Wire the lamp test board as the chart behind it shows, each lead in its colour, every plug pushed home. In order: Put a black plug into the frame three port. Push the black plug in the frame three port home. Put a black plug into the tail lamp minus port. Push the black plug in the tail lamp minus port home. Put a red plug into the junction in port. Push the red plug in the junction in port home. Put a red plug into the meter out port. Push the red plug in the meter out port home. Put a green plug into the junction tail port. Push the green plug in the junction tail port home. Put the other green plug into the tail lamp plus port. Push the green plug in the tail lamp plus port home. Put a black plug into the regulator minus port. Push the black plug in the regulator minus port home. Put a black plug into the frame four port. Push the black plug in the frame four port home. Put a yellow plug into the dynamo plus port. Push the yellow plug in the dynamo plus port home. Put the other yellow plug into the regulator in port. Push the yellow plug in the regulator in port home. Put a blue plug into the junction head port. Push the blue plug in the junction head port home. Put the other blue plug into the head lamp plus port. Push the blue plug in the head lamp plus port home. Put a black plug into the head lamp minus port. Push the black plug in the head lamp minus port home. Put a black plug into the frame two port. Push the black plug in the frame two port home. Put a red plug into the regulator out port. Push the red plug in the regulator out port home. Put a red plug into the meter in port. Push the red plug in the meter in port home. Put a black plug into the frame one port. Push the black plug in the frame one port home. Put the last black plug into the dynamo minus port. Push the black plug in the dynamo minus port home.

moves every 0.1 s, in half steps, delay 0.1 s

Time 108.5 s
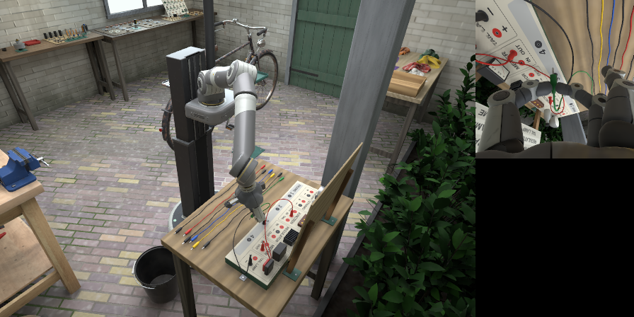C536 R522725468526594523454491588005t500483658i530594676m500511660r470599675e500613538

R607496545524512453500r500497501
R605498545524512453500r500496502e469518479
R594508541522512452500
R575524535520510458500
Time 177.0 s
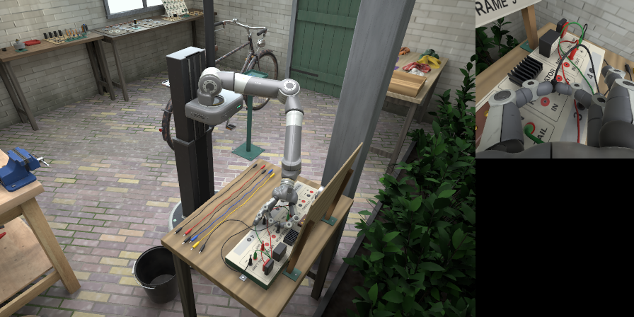C536 R542746466476552418403486519004t500484659i530595676m500511662r470596675e560659607

R498504499t500498498i500521488m500503497r500518490
R500502500503498499500t500494500i500516490m500508499r500520487e500498500
R499500497513496498500t500494500i500516489m500510499r500517488
R497498497524492497500t500495500i500513490m500508501r500513490
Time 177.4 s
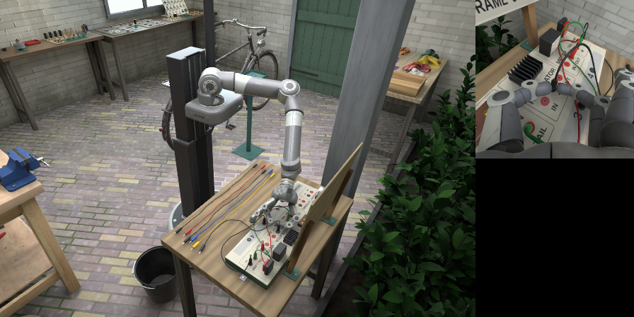C536 R542746466477554419403486518010t500481658i530613666m500515660r470614665e560660607

R497498495532490498500m500503500
R499496496535490497500
R499494497535490495500i500501499m500499500
R499496497535490495500
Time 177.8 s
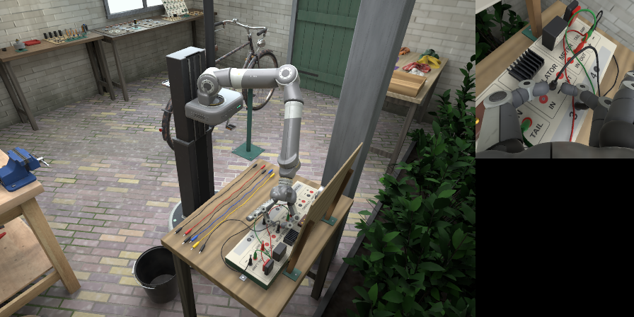C536 R542746465484574434401485506019t500478658i530625657m500520660r470624657e551629584

R499496496535490497500
R500496494535490497500
R499496496535490497500t500501500
R497498495535490495500
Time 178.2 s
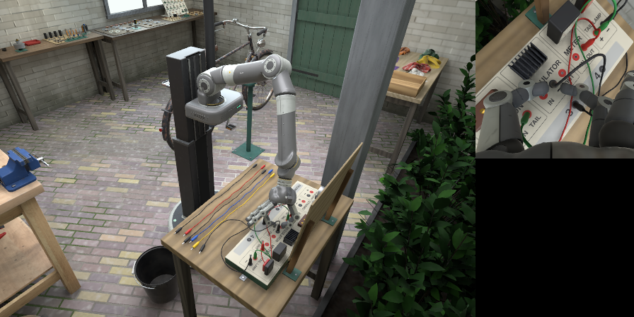C536 R542746465490588453401486495019t500478658i530624657m500520660r470624657e534614564

R497498495535490495500
R497498495535490497500
R499500496535490497500
R499502496535490495500
